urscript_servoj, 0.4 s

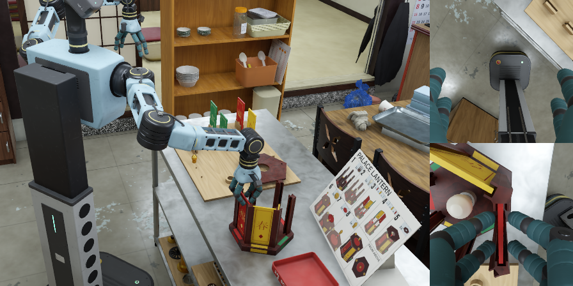R joints 93 140 -107 102 -95 75 3, 99 -635 182, 0 0 -100, -77 64 -1, 12, tips 19 -14 130, 19 14 131, -19 15 131, -19 -14 131. L joints 118 31 -95 96 -65 97 -25, 441 92 442, 0 0 -100, 0 -100 0, 112, tips 19 66 131, 19 -66 131, -19 -66 131, -19 66 131. Torso joints 810. Base. Camera -1039 -1109 1126, 76 40 -52, 49 -87 5
servoj([1.6166, 2.4392, -1.8658, 1.7780, -1.6614, 1.3116, 0.0491]) # right
rq_move(227) # right
set_thumb([0.019, -0.014, 0.130]) # right
set_index([0.019, 0.014, 0.131]) # right
set_middle([-0.019, 0.015, 0.131]) # right
set_ring([-0.019, -0.014, 0.131]) # right
servoj([2.0647, 0.5497, -1.6622, 1.6785, -1.1335, 1.6938, -0.4339]) # left
rq_move(0) # left
set_thumb([0.019, 0.066, 0.131]) # left
set_index([0.019, -0.066, 0.131]) # left
set_middle([-0.019, -0.066, 0.131]) # left
set_ring([-0.019, 0.066, 0.131]) # left
set_torso([0.810])
set_base([0.000, 0.000, 0.0000])

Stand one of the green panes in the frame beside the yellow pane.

servoj([1.5625, 2.4314, -1.6527, 1.9168, -1.5948, 1.4806, 0.1799]) # right
rq_move(206) # right
set_thumb([0.019, -0.019, 0.131]) # right
set_index([0.019, 0.019, 0.132]) # right
set_middle([-0.019, 0.019, 0.131]) # right
set_ring([-0.019, -0.019, 0.131]) # right
servoj([2.0638, 0.5484, -1.6627, 1.6759, -1.1340, 1.6939, -0.4354]) # left
set_base([0.000, 0.000, 0.0002])
